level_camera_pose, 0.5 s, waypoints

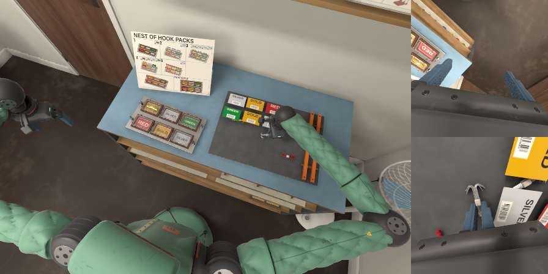R 359 978 413, -1 100 0, -5 0 100, 10. L -570 708 332, 0 100 0, -98 0 -17, 110. Base. Camera 1000, 2 93 37, 100 -2 0
R590744353499600500495500600010 L358677333500600500402500483110 B500500500

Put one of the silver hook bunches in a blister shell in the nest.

R579727355499600500477499597009
